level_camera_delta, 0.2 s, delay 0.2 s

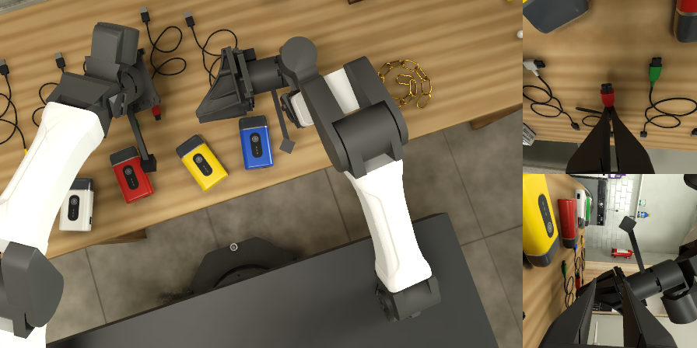R -105 786 199, -97 -2 -25, 1 -100 3, 33. L -209 834 243, 2 90 44, -95 15 -27, 4. Camera 1670, -1 99 12, 100 1 0

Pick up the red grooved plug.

R500500500500500500500 L495501488514485461496
